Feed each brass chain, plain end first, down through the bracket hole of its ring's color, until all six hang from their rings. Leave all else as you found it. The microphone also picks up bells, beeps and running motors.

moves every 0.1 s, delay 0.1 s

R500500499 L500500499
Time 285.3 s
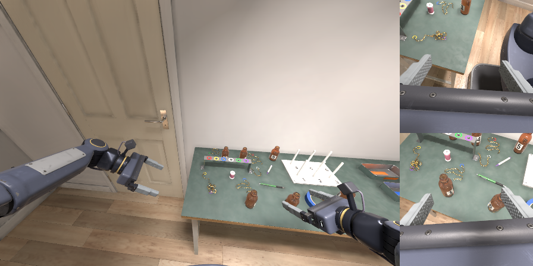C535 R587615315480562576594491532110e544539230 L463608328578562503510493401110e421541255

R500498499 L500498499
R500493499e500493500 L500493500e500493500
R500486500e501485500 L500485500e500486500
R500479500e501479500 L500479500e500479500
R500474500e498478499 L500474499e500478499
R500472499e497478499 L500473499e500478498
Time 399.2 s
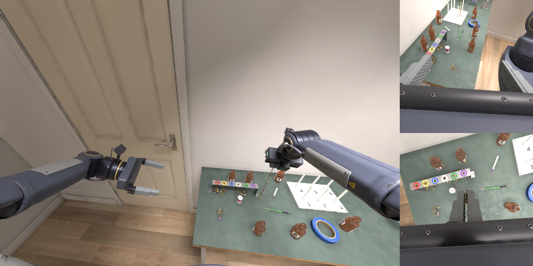C535 R578614351511590542597500474004e573540251 L463607327591540506510493401110e419542258

R479499520502500499500
R475498523
R470498527502499500500
R465498532502499500500e529521547
R466499530
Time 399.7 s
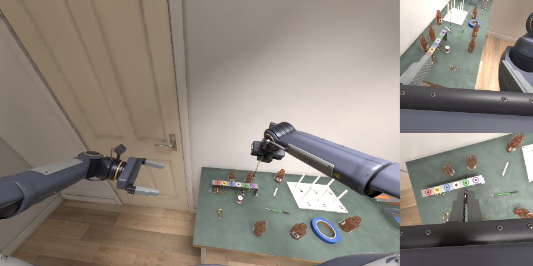C535 R565614363512589544597500475004e587547268 L463607327591540506510493401110e419542257

R472499526502500499500
R476499520
R480499517502500500500
R484499514
R488499511
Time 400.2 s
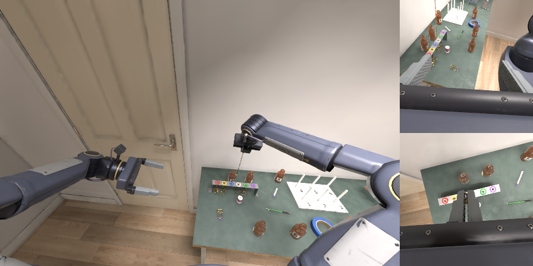C535 R554613376513588546597500474004e590552285 L465606328591540506510493401110e420541259

R493499506
R497499501501500500500
hold
hold
hold
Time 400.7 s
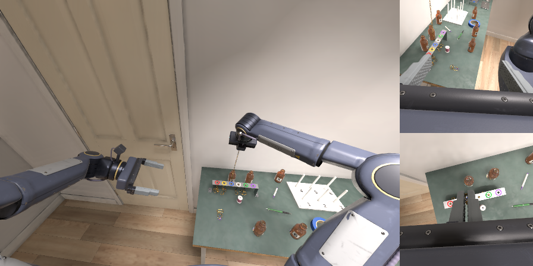C535 R551613378513587547597500474004e589553287 L465606328591540506510493401110e420541259

hold
hold
hold
hold
hold
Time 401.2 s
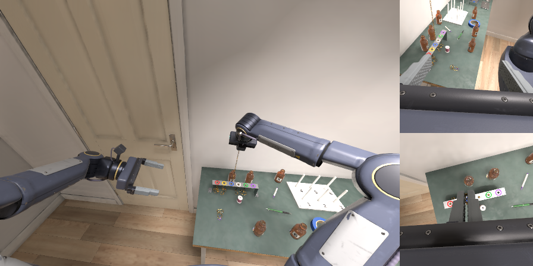C535 R551613378513587547597500474004e589553287 L465606328591540506510493401110e420541259

hold
hold
hold
hold
hold
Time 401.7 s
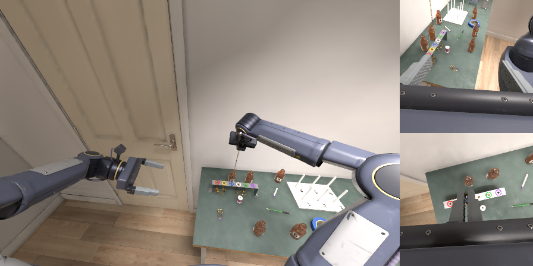C535 R551613378513587547597500474004e589553287 L465606328591540506510493401110e420541259

hold
hold
hold
hold
hold
